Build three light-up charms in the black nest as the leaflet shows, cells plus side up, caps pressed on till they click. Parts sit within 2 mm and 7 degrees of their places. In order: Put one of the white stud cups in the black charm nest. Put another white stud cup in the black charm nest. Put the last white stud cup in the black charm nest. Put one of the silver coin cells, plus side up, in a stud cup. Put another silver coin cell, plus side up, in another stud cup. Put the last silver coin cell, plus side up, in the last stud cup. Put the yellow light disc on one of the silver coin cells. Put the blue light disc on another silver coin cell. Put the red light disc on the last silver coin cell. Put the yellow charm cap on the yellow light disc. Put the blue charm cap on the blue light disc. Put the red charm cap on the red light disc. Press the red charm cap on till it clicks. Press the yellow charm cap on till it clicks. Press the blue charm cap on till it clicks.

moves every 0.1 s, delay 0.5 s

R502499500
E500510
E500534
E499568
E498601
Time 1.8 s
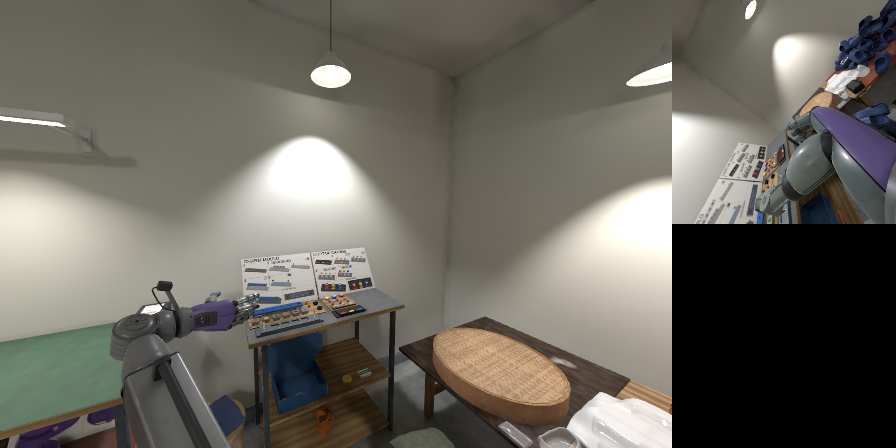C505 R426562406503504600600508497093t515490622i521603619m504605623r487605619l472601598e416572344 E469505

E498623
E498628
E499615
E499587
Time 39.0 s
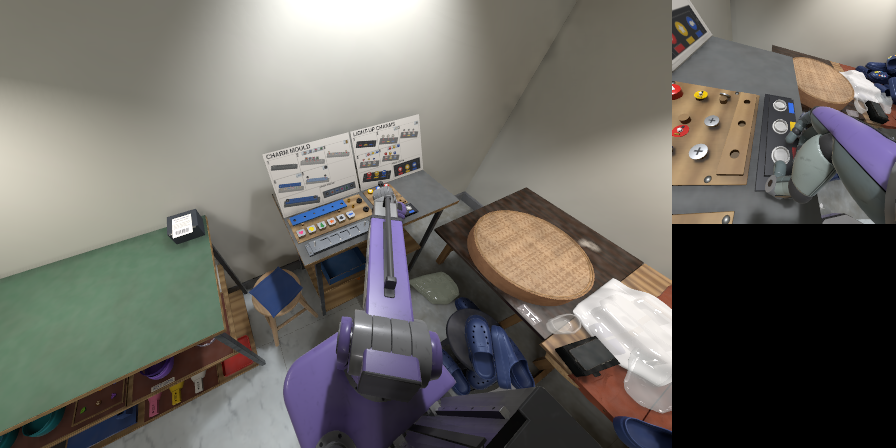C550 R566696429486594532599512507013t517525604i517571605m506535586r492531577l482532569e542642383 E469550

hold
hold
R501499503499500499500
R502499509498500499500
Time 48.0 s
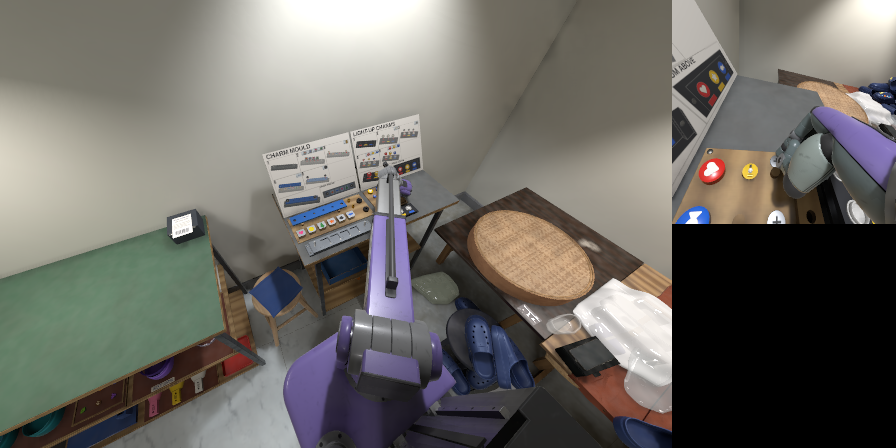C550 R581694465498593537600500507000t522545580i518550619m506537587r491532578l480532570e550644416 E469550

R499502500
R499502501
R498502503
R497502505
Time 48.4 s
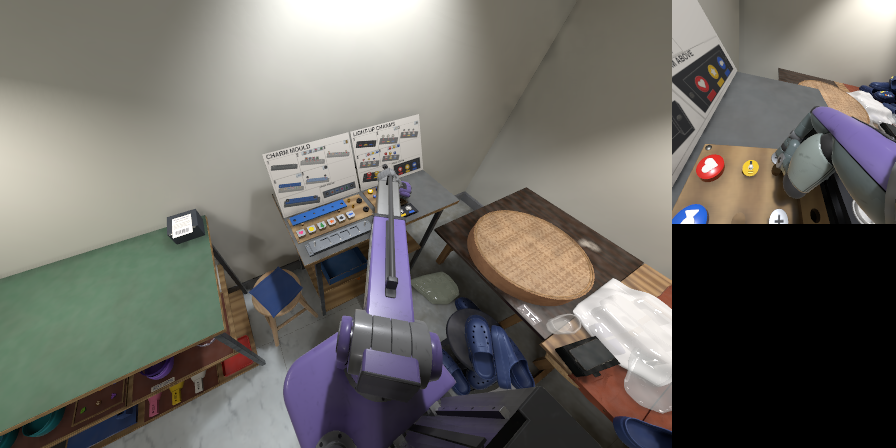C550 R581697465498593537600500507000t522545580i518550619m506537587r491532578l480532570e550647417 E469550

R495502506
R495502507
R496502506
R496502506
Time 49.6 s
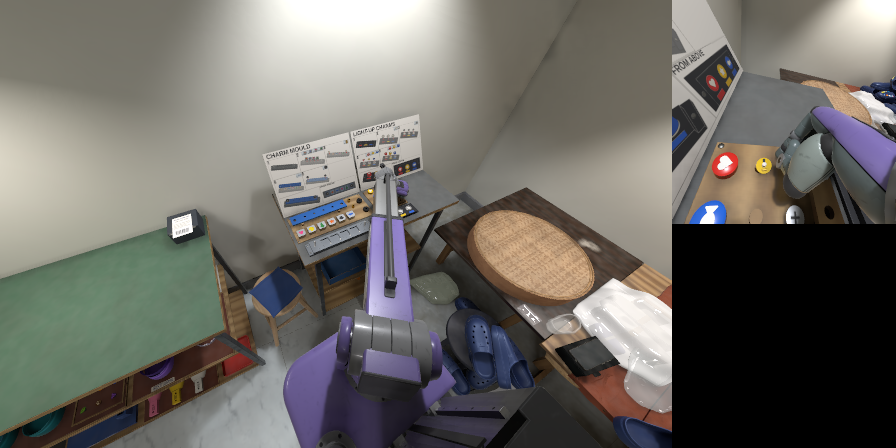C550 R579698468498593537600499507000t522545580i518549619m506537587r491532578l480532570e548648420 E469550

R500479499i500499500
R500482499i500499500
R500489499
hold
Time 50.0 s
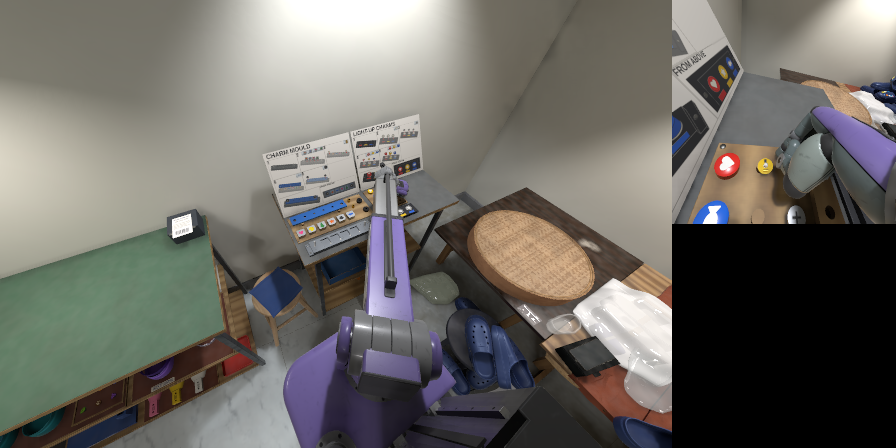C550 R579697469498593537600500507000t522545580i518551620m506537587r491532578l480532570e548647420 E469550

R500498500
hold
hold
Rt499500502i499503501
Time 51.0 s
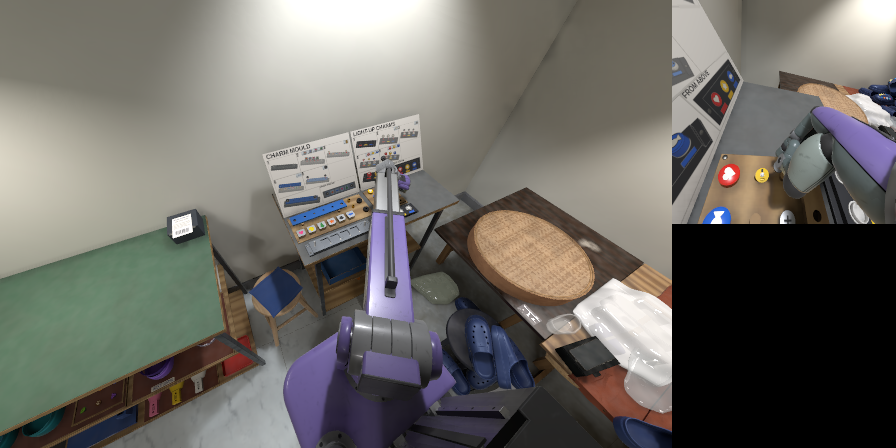C550 R579689469498593537600500507000t521545581i517551620m506537588r491532578l480532570e548640420 E469550

Rt500494499
Ri500504499
hold
Rt505502501i501503499m500500501
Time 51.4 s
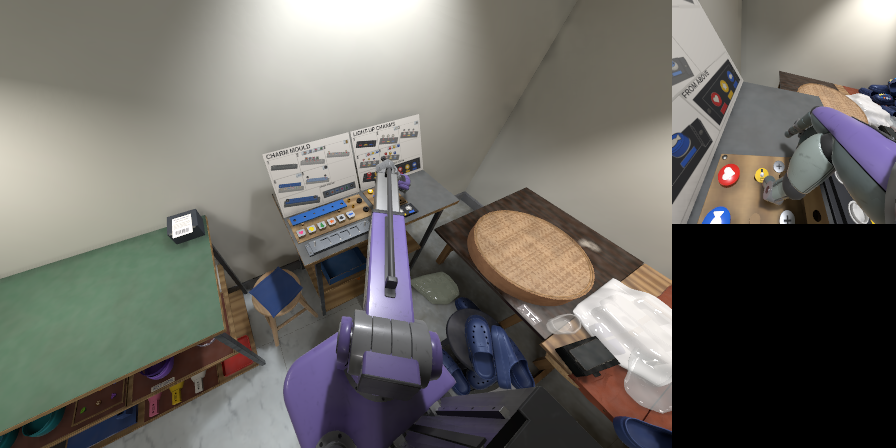C550 R579689469498593537600500507050t515502622i515596621m506537587r491532578l481532570e548640420 E469550

Rt533524502i502509496m499509516r499501503l500500502
Rt556553490i506524486m497547536r496523531l497507515
Rt554579470i509531478m496586527r491570538l487535531
Rt518588454i509527477m498600495r493594518l480572520
Rt487568460i506515485m502567482r495587486l482578497
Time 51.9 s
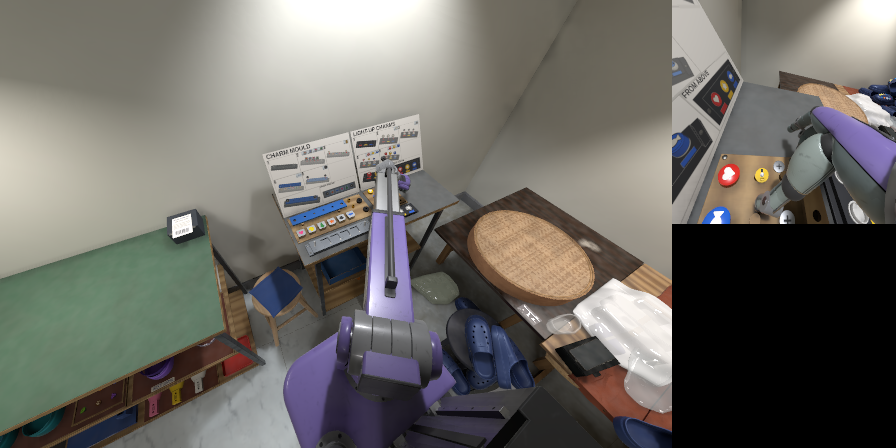C550 R579689469498593537600500507065t515491622i515603619m506537587r491532578l482533570e548640420 E469550

Rm502529483r499550476l489551485
Rt488512493i500498503m502504496r500518486l497519488
Rt495495505i494478519m500484511r500498502l499502498
Rt493480512i490448530m500439518r501461521l500487509
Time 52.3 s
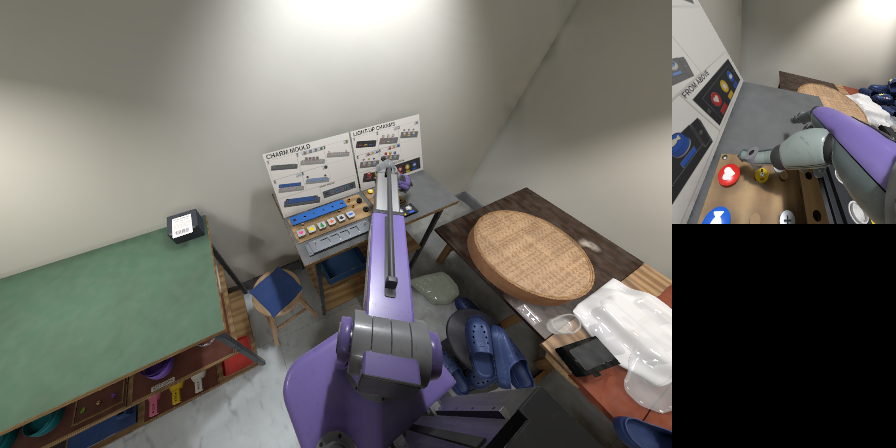C550 R579689469498593537600500507051t570535615i521625607m502577622r488553608l479540586e548640420 E469550

Rt483466512i492424523m501409499r505415511l509448514
Rt472457502i497434509m502414473r507406484l516426495
Rt471462493m501451470r507431463l517435479
Rt481476493i501484497l514466473
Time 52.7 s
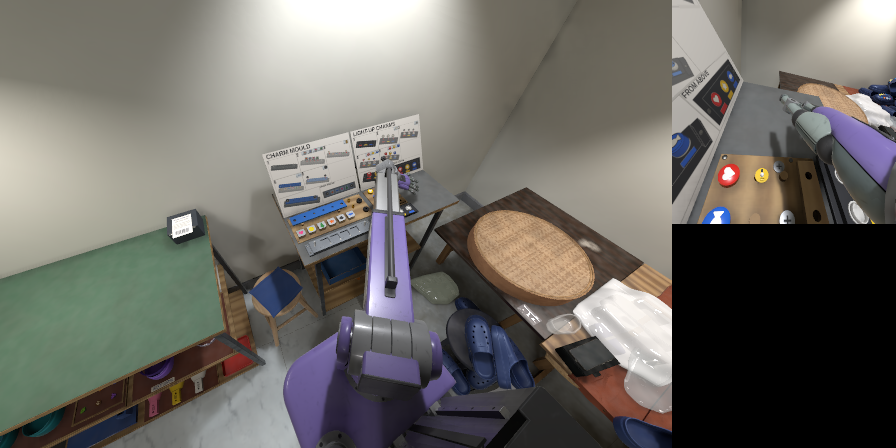C550 R579689469498593537600500507025t560602575i527640593m504643604r483639596l461615587e548640420 E469550

Rt489487496i500495499m501494492l508490485
Rt496495498i500495499m501496493r501498494l502497493
R500499499t497497499i500497499l501499497
R501499498m500499498l501499496
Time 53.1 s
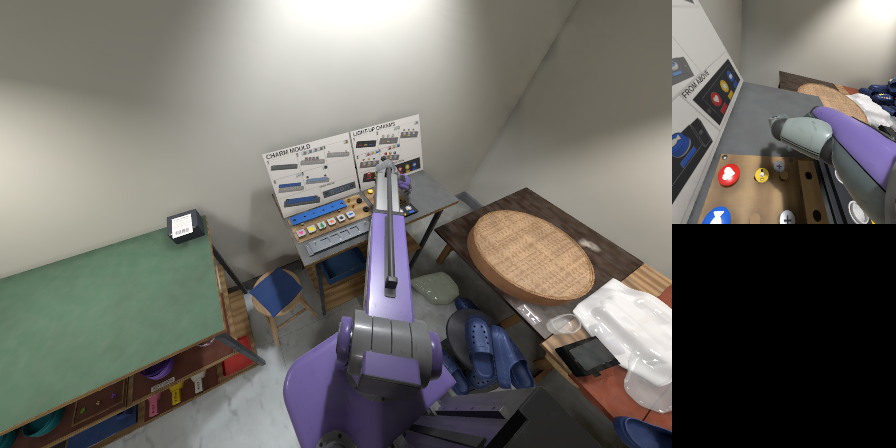C550 R579689469498593537600500507000t543572588i517568623m505556611r487562612l466568602e548640420 E469550

R502501495m500500498l501499497
R503503493
R503506492
R502510494
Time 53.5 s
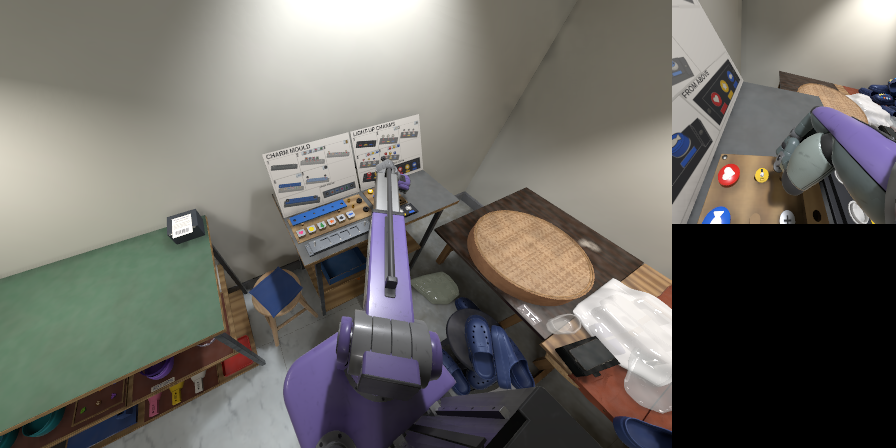C550 R579689469498593537600500507000t523547581i518552620m506537590r491532579l479533575e548640420 E469550

R502511496
R501508498
R500504499
hold
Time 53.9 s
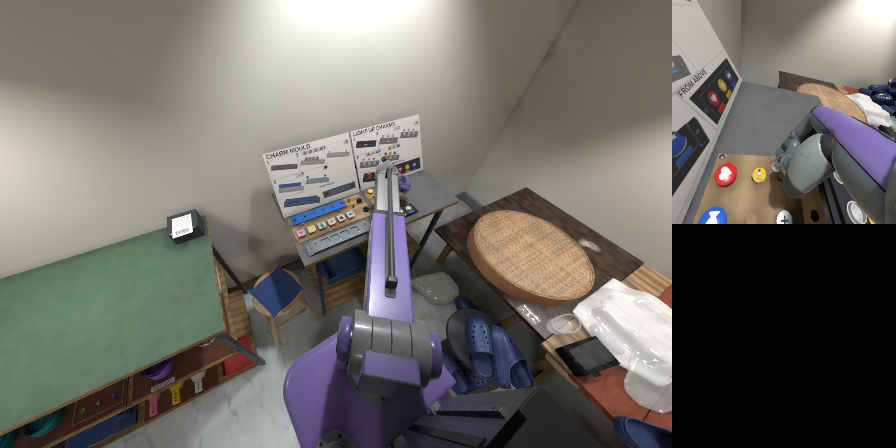C550 R579689467498593537600500507000t521545580i518550619m506537588r491532578l480532571e549640419 E469550

hold
hold
R500503499
R500507499
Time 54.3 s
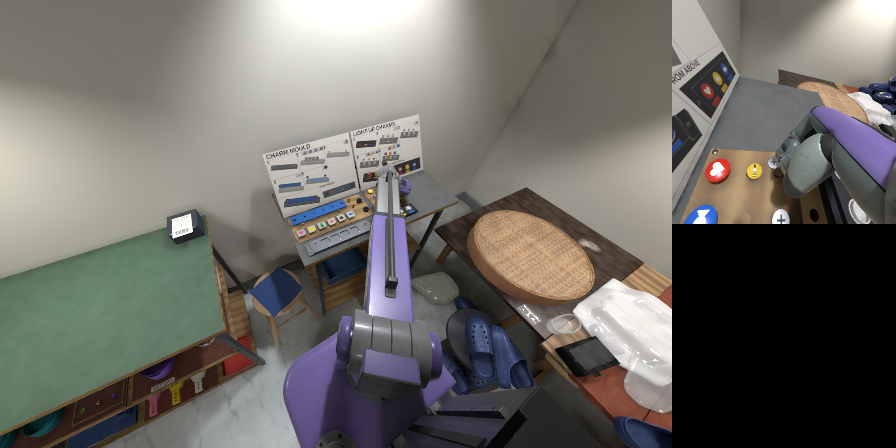C550 R580693466498593537600500507000t521545580i518550619m506537588r491532578l480532571e550644418 E469550

R500510499
R500509500
R500506499
R500503500
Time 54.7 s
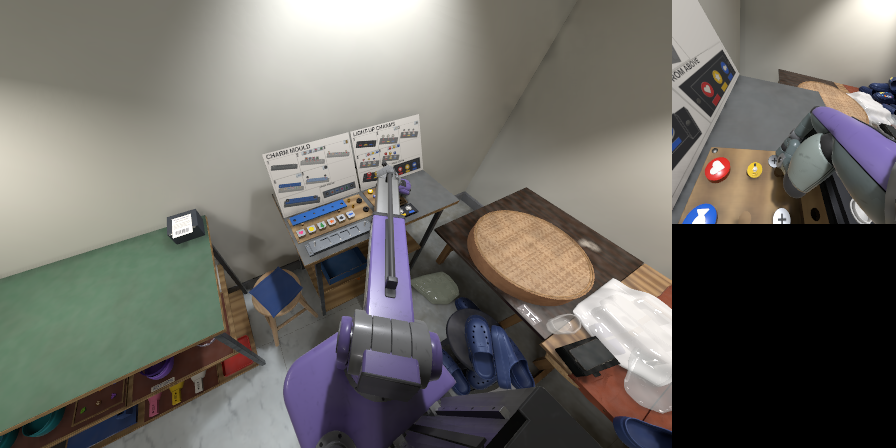C550 R580694466498593537600500507000t521545580i518550619m506537588r491532578l480532571e549644418 E469550

R499502500
R499502502
R497501503
R496501506
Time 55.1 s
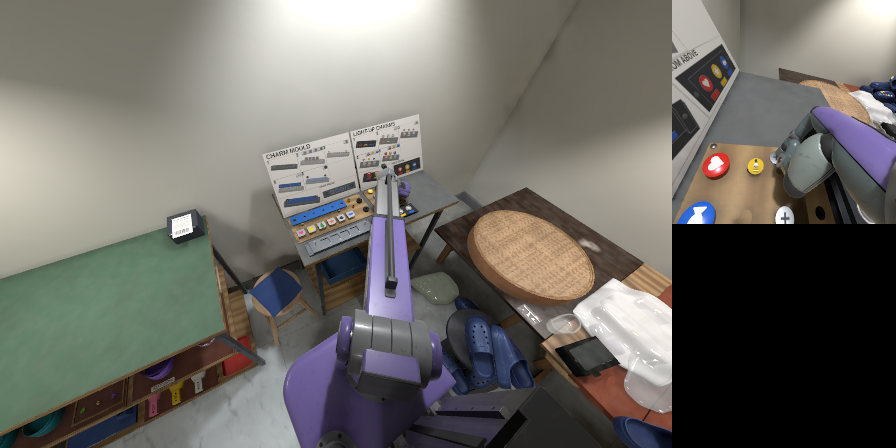C550 R580698466498593537600500507000t521545580i518550619m506537588r491532578l480532571e549647418 E469550

R495501507
R496501507
R497501505
R498501503
R499501502
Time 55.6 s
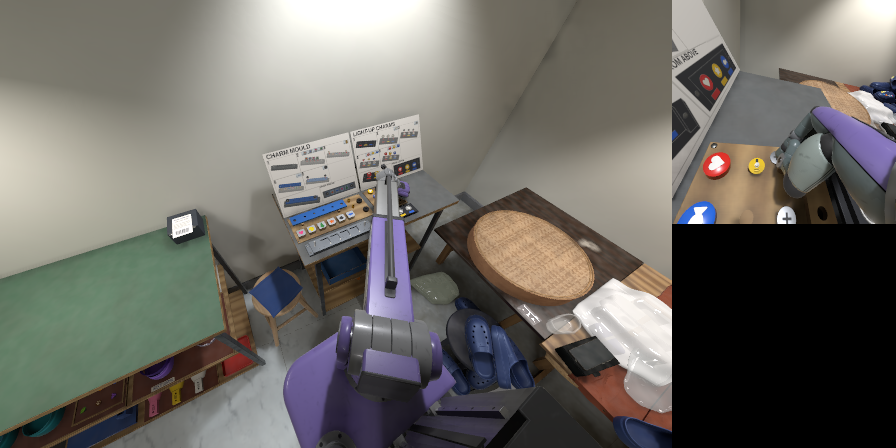C550 R580698467498593537600499507000t521545580i518549619m506537588r491532578l480532571e549648419 E469550

R499500501
R500497500
R500492500
R500485499
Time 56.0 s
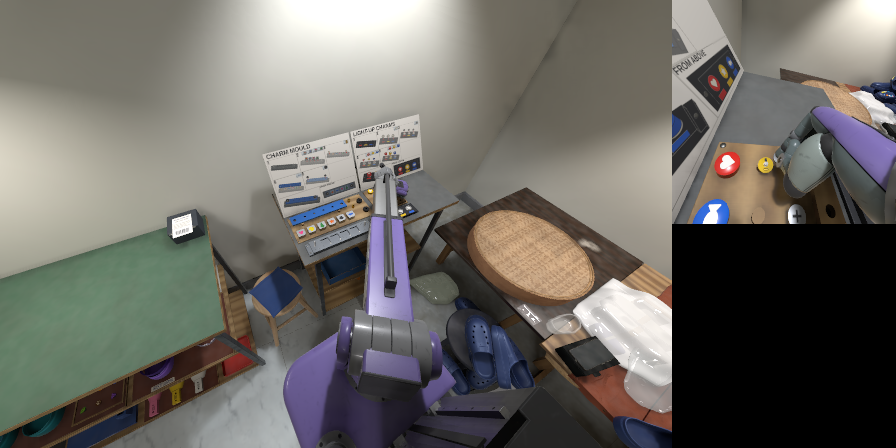C550 R578698469498593537600499507000t521545580i518549619m506537588r491532578l480532571e548648421 E469550

R500480499
R500479499
R500482500
R500489499
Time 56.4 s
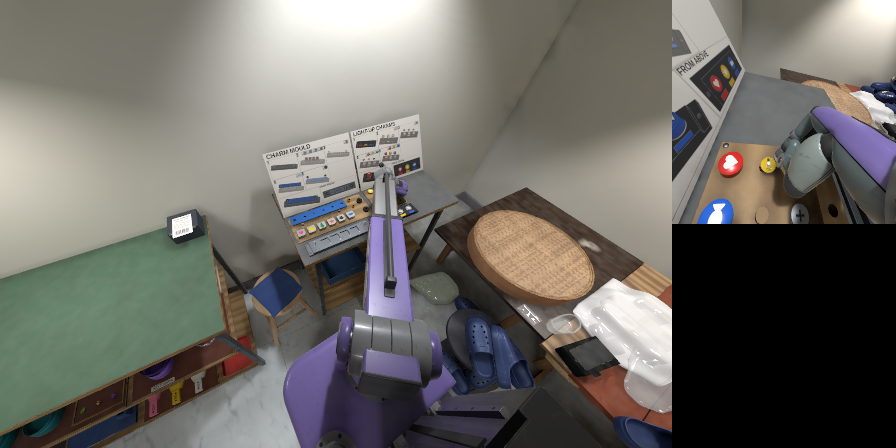C550 R578698469498593537600500507000t521545580i518550619m506537588r491532578l480532571e548648421 E469550

R500495499
hold
hold
hold
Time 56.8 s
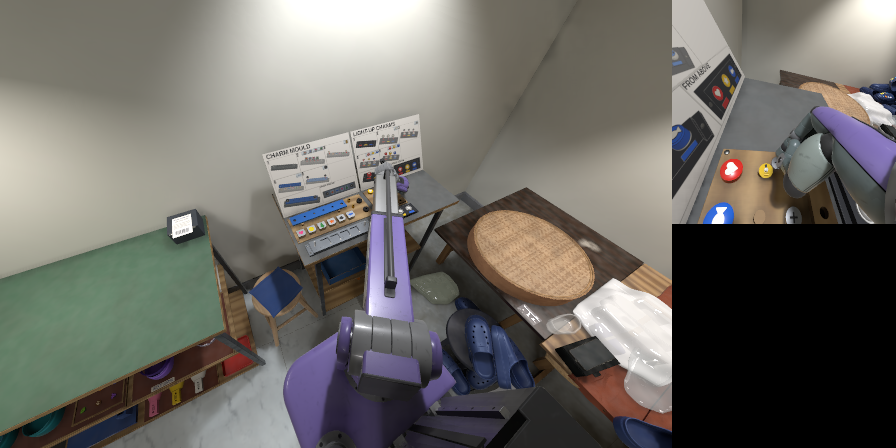C550 R578691469498593537600500507000t521545580i518550619m506537588r491532578l480532571e548642421 E469550

Rt500500504i499508502
Rt497490526i497524504
Rt495466541i498542502l501500500
Rt494448536i499542498
Rt496456519i500528497
Ri500515496l501500500
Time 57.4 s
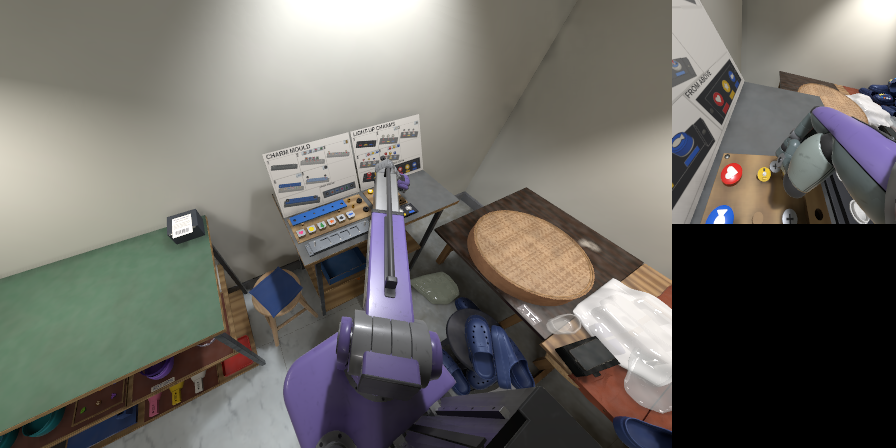C550 R578689469498593537600500507000t521545580i518550619m506537588r491532578l480532571e548640421 E469550

Rt499488499i500507498
hold
Rt500499500i500498501
Rt500505500i500493502
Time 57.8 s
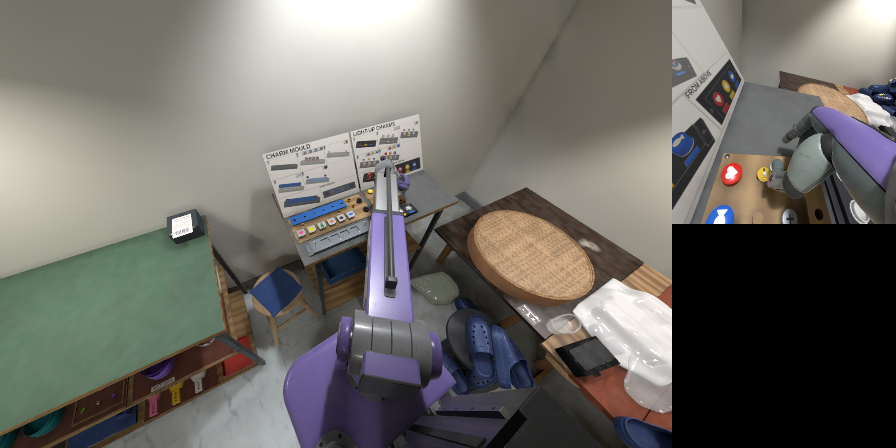C550 R578689469498593537600500507028t517519619i515588622m506537587r491532578l481532571e548640421 E469550

R500499500499499500500t500510500i500490503
R500499500497497500500t500511500i500490502
R500498500496496499500t500509498i500491497
R500498500495494498500t500510492i500491492
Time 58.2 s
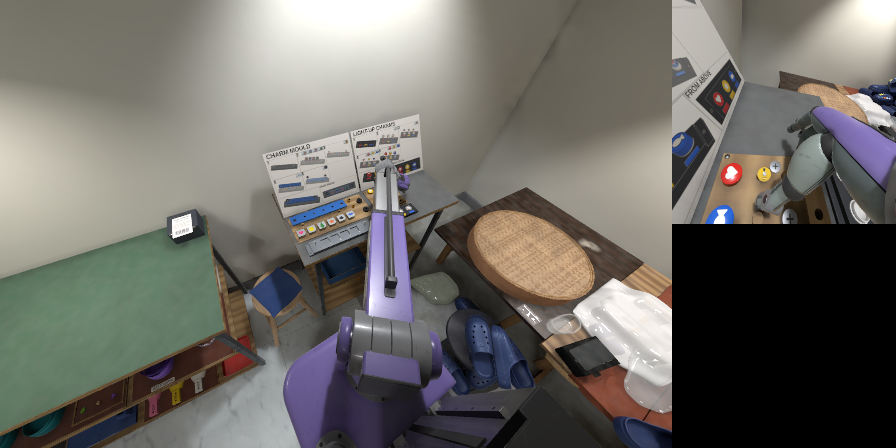C550 R578689469498593537600500507064t515491622i515603619m506537587r492532578l481532571e548640421 E469550

R500498500495493498500t500510487i500491486
R501499499494493498500t500509487i501490486
R501499499494493498500t501509491i501490491
R500499500494493498500t501509494i501490496
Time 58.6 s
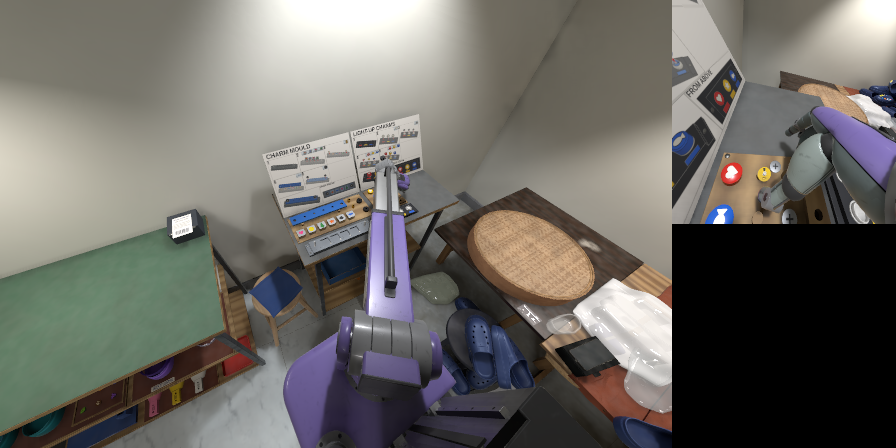C550 R578689469497594535600500509051t515499622i515594621m506537587r492532578l481532571e548640421 E469550

R500499500494493498500t501510496i501491499
R500499500494493498500t501508498i501495500
R500499500494492497500t501504499i501496500
R500499500494492497500t501503499i500498500
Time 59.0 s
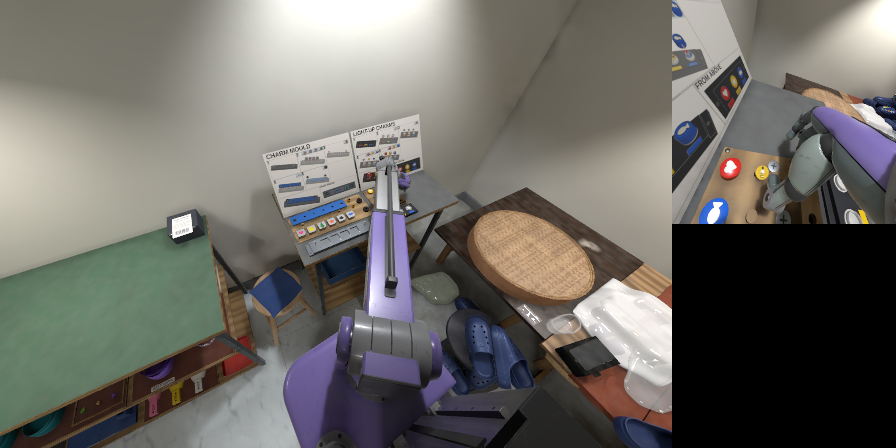C550 R578689469497596528599498517032t515512611i516581609m506537587r492532578l481532571e549639422 E469550

R500499500494492498500
R500499500494493498500t500500499i500498499r500499500
R500499500494493498500t500504499i501494498m500499497r500499497l501500497
R500499500494493498500t500499500i500499500m500499500r500499500l501500500
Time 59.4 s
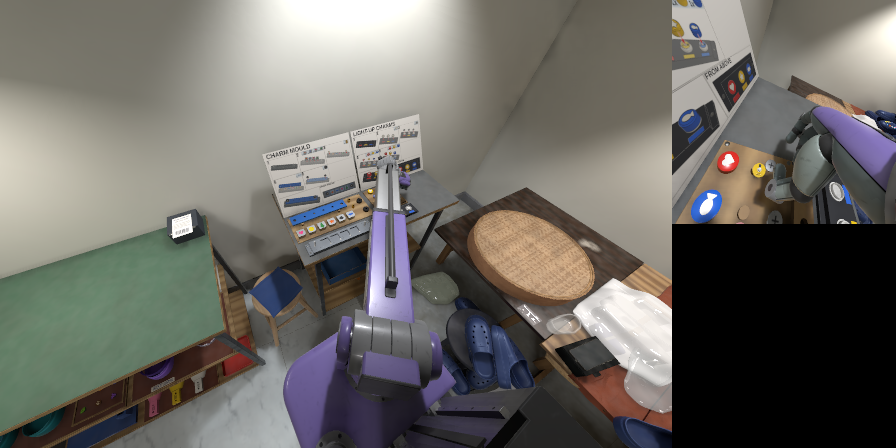C550 R578689469497598520597497526016t517523605i517570605m506537587r492532578l481532571e550638423 E469550

R500501499494493498500t500500501i500502501m500500501
R500505499495494498500t500499501r500500501
R500509499495495498500
R500511500497496499500
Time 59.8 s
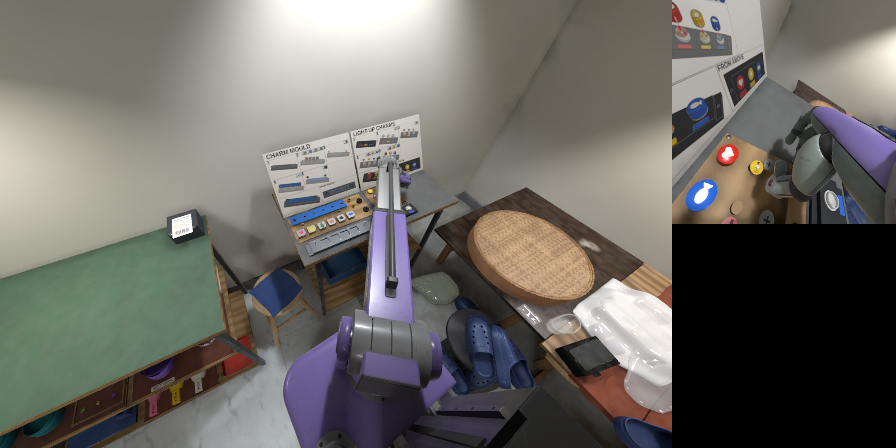C550 R578689469499599512593497536012t517526604i517569605m506537587r492532578l481532571e550637425 E469550

R500512500498497499500
R500510500
R500507499
hold
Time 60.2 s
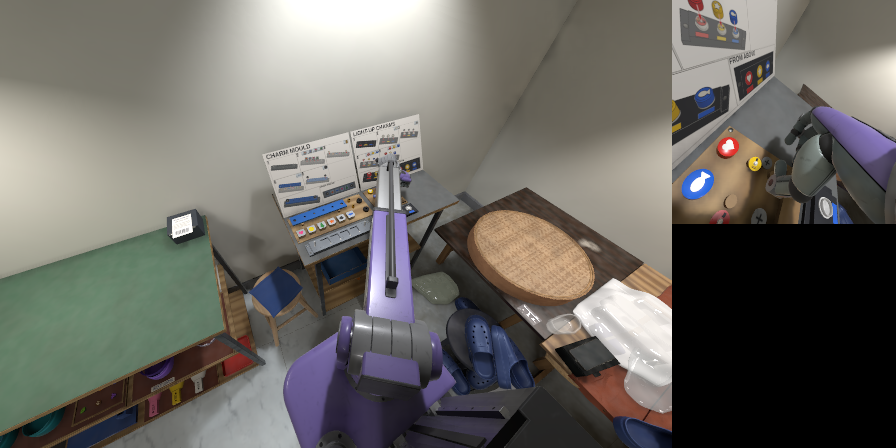C550 R578690469501600504590497544011t517526604i518568605m506536587r492531578l482532570e550637426 E469550

hold
hold
R500505500
R500511500
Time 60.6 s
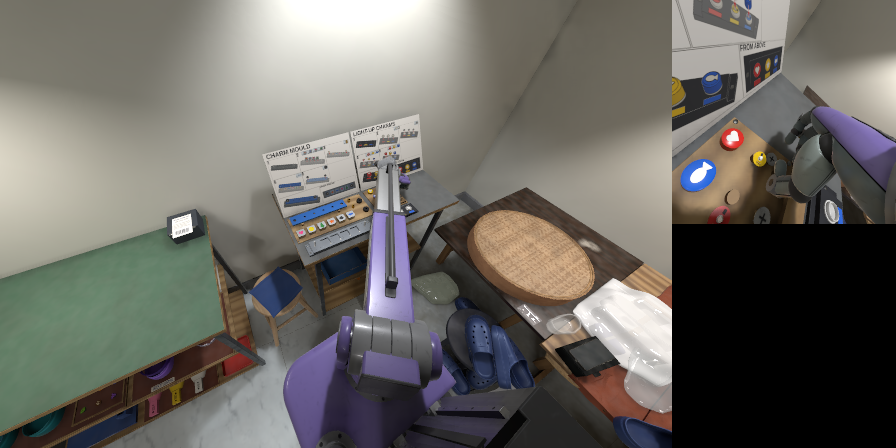C550 R579694469502600501588497548011t517526604i518569606m506536587r492531578l482532571e551641427 E469550

R500515499
R499513499
R499509499
R500505500
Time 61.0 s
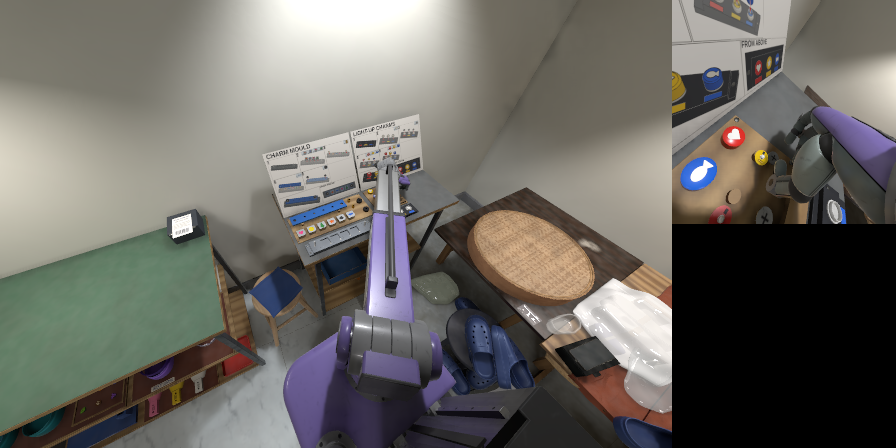C550 R579695469503600501588497548011t517526604i518569606m506536587r492531578l482532571e551642427 E469550

R500502499
hold
hold
hold
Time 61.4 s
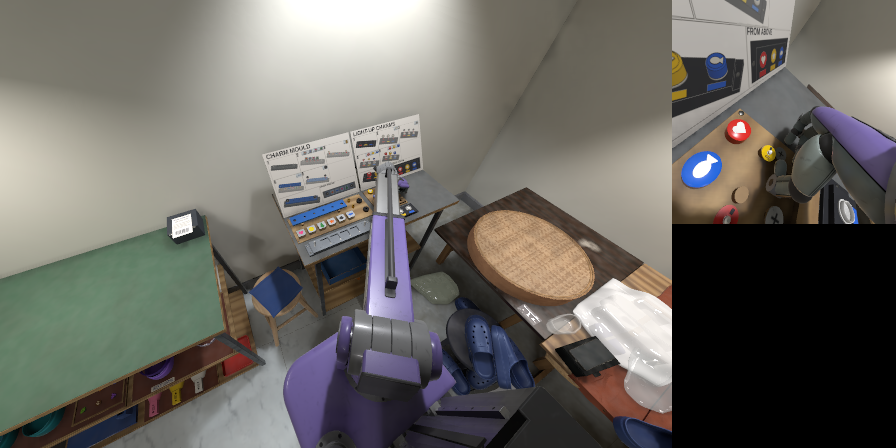C550 R578701469502600501588497548011t517526604i518569606m506536587r492531578l482532571e551646427 E469550

R500500499i499499499
hold
R500501499
R500502500
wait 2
R500501499t500503500i499500500
Rt500505500i500500501
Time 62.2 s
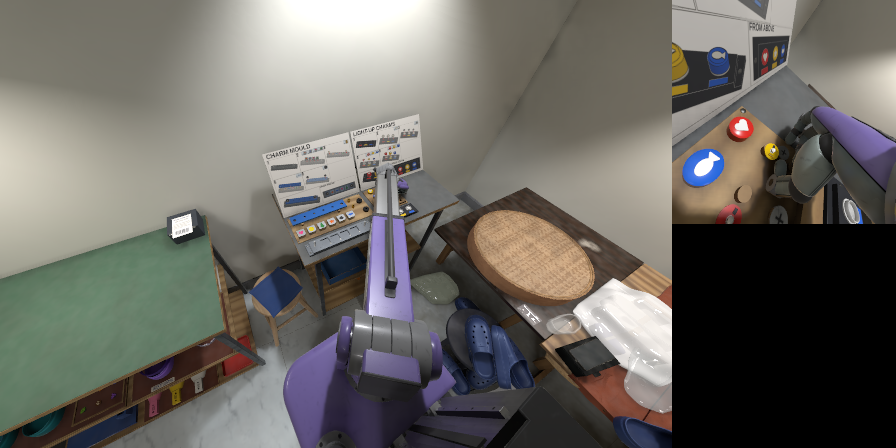C550 R578702469502600501588497548012t517526604i517569605m506536587r492531578l482532571e551648427 E469550

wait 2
R500502500
Ri500500499
R500501500t500498500i500497499m500500499l501501500
Rt501499500i501495498m500498496r500499496l501500497
Rl502499496
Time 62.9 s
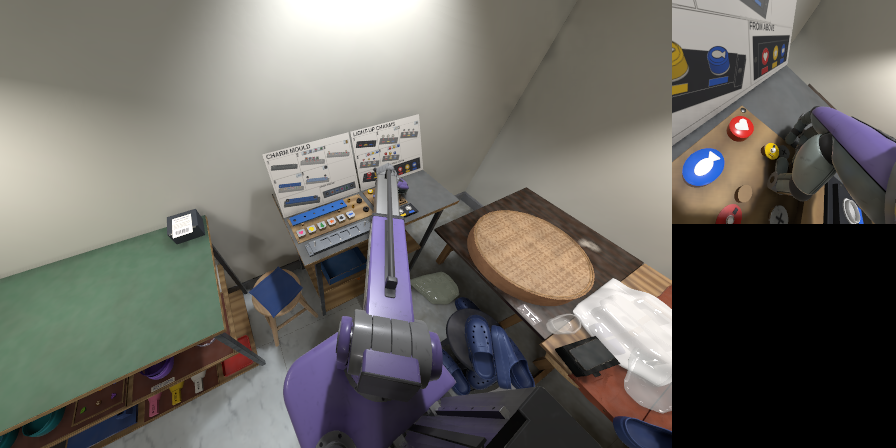C550 R578702469502600501588497548008t517530603i517570606m506536587r492531578l482532571e551648427 E469550

Rt501501500m500498496r500499496
Rm500498496r500499496l501499496
Rm500498496r500499496l501500497
Rm500499496r500499496l501500497
Rm500499497r500499496l501500498
hold
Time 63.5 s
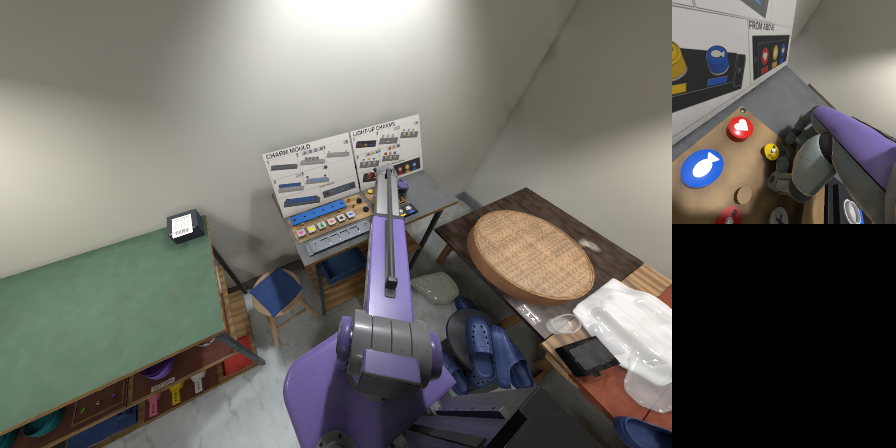C550 R579702469502600501588497548007t517530603i518569605m506535584r492530576l482532568e551648427 E469550

Rm500500497r500500497l501500499
R500499499
hold
Ri500496499r499500498
Ri500496499
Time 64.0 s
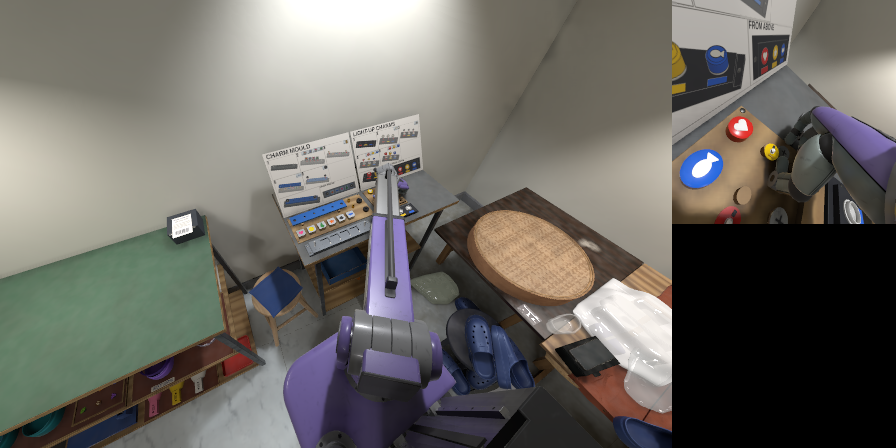C550 R579702469502600501588497548005t517531603i518569605m506533579r492529571l483531563e551648427 E469550

hold
R500499499
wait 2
Rt500501500l500501500
Rt500500501m500501503r500501501l500500502
Rt500498501i500499500m500502505r500502505l500501505
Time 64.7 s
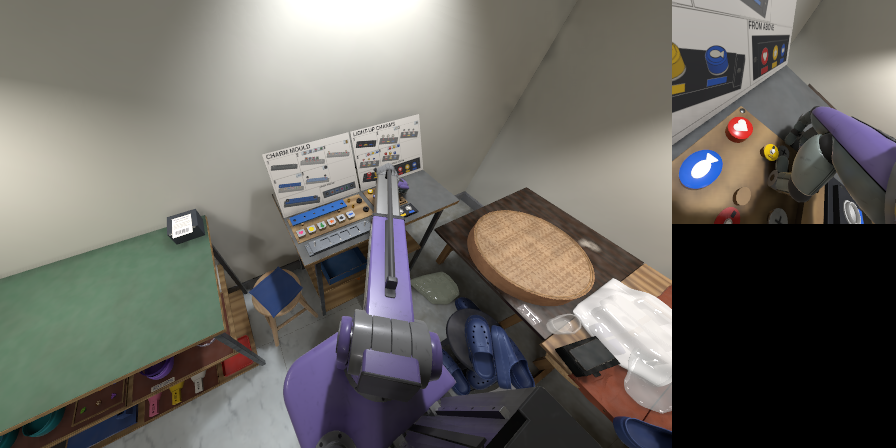C550 R579702469502600501588497548004t518531603i518568605m506533576r492529569l483530561e551648427 E469550

R498497499t500496501i500501500m500502506r500502506
R497496499r499502505
R496495498t500496501m500501503l500501502
Rt500499501i500499500m500501503r500500502l500501502
Rm500501503r500500502l500501502
Rm500501503l500501502
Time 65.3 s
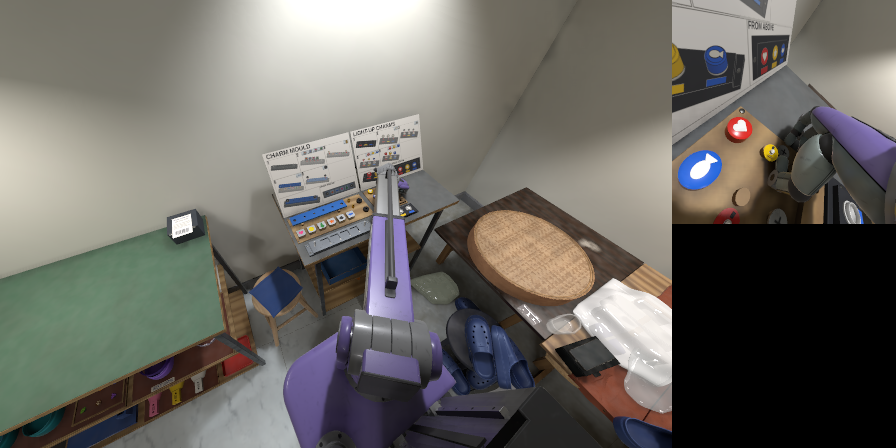C550 R579702469502600501588497548005t518531603i517568605m507534579r492530572l482531564e551648427 E469550

Rm500501503r500500501l500500503
Rr500500501l500500503
Rt500500499l500500501
Rl500500501
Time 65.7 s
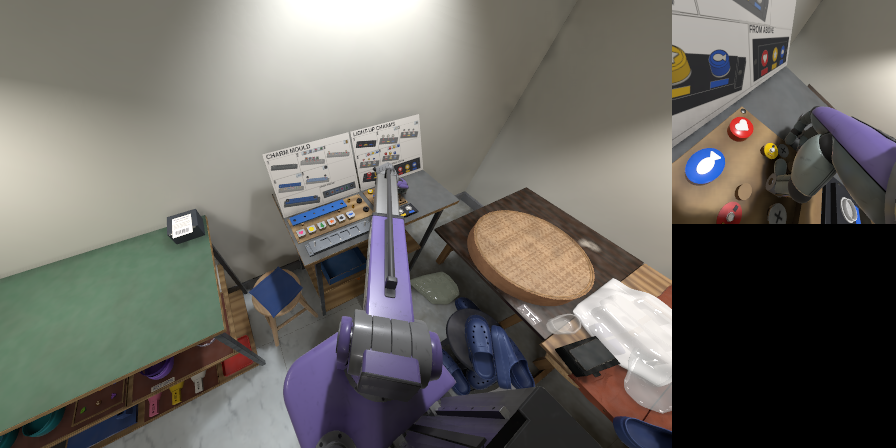C550 R578701469502600501588497548010t518527605i518568605m507535583r491531577l482532567e550647427 E469550

R500500499
R500501500
hold
hold
R500500499
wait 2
R500499499
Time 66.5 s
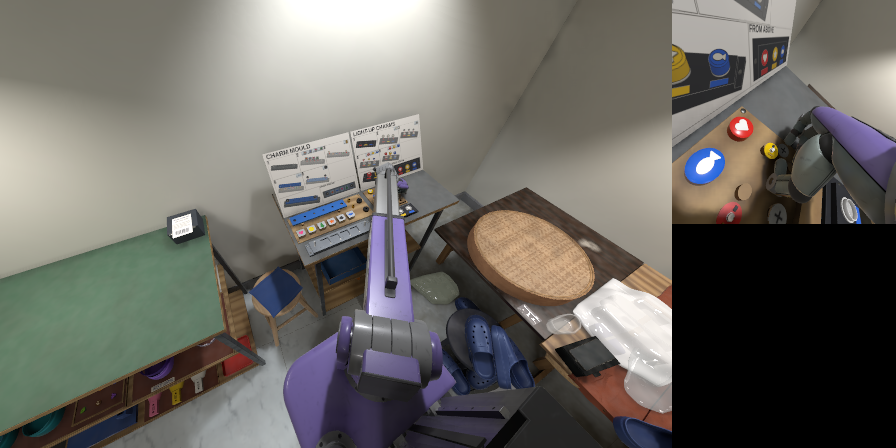C550 R578701469502600501588497548010t518528604i518568605m507536586r491531578l482532570e550647427 E469550

hold
R500500499
R500501499
R500502499
Rt500504500i501496499
Rt500505500
hold
Ri500496500
R500502500i500496500
Rt500502501i500496500
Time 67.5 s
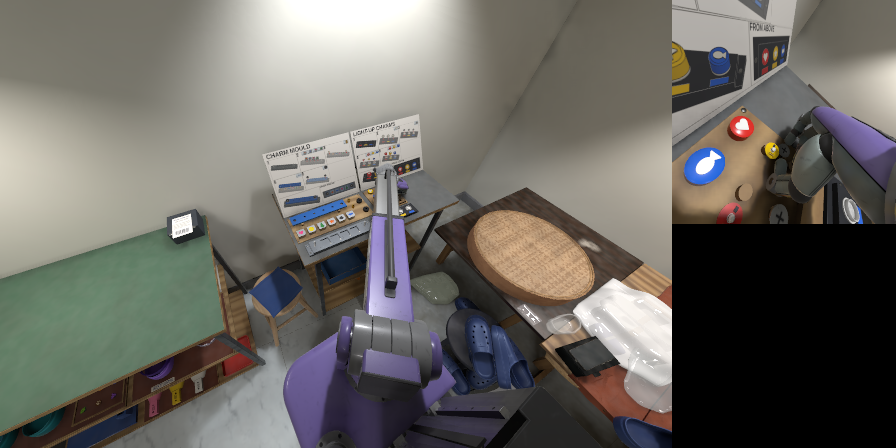C550 R578702469503600501588497548009t518528604i518567605m507536586r491531578l482532570e550648427 E469550

Rt500498500i500500501
R500501499t500501499i500499499m500499499r500499498l501500499
Ri500498499m500498496r500499496l501499496
Rt500503499i500497499l502499496
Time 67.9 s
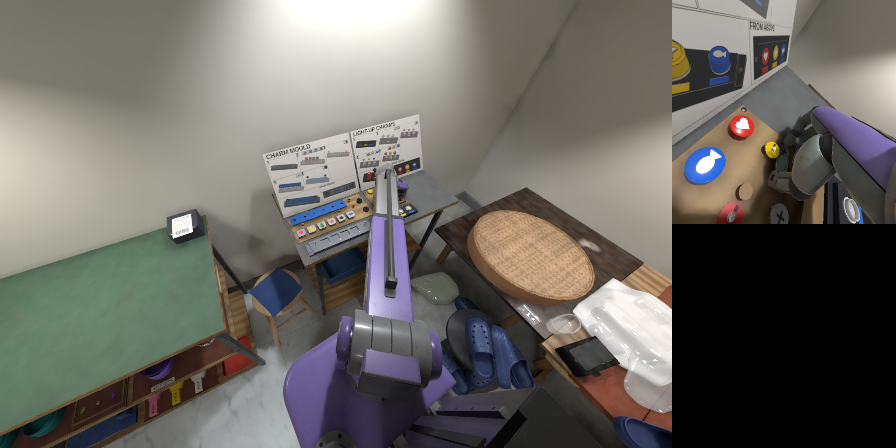C550 R578702469503600501588497548003t518532603i519563604m507536586r491531578l482532570e550648427 E469550

R500501500m500498496r500499496l502499496
Rm500498496r500499496l501500496
Rm500498496r500499496l501500497
Rm500499496r500499496l500500498
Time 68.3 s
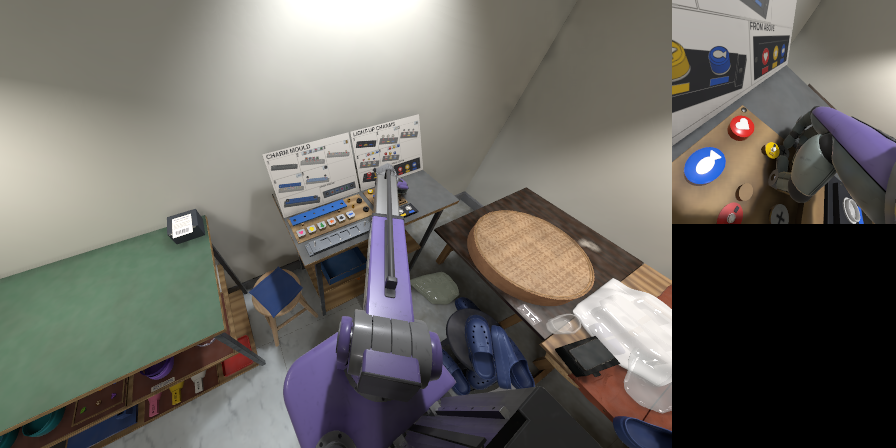C550 R578702469503600501588497548002t517532603i519561604m507536586r491531578l482532570e550648427 E469550

Rr500499496l500500498
hold
R500498499m500500498r500500497
R500494499
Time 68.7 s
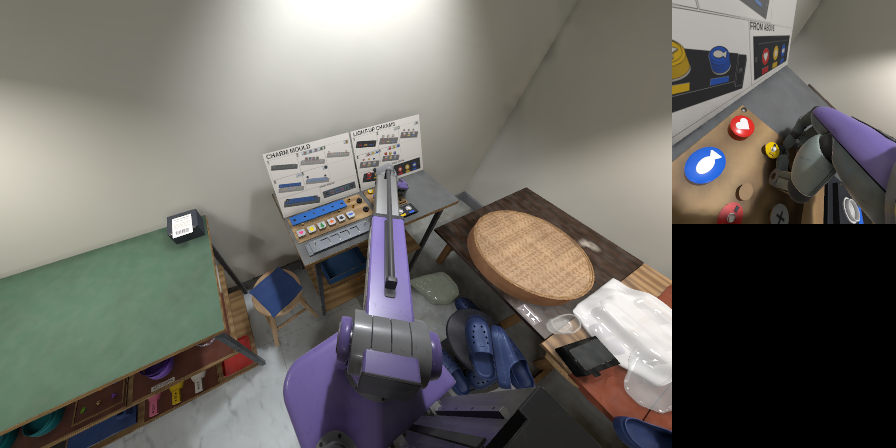C550 R578702469503600501588497548000t518533604i519561604m507534581r492530574l483531565e550648427 E469550

R501486498
R502480495t500501500r500500498l501500501
R505480485t500500499m500501500r500500499l501500502
R509484473m500501501
R515491458t500500499r500501500
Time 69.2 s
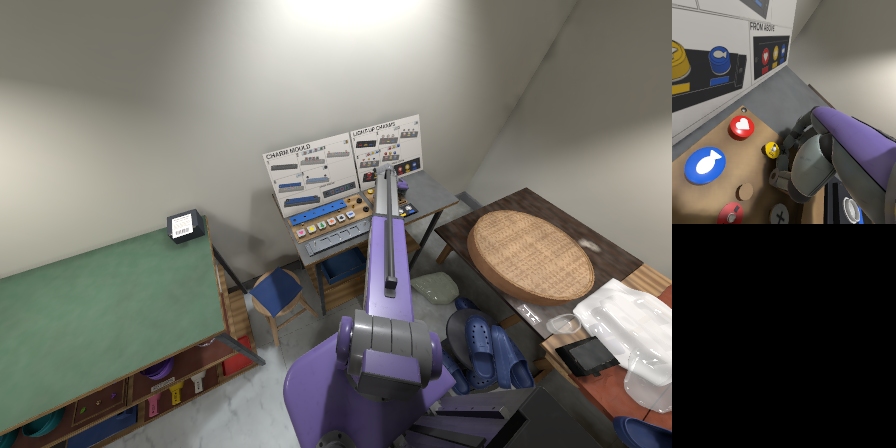C550 R578702469503600501588497548000t518533604i519561604m507533577r492529569l483531561e550648427 E469550

R519495448m500500502l500500502
R520499446
R517500451499500501500
R513502464
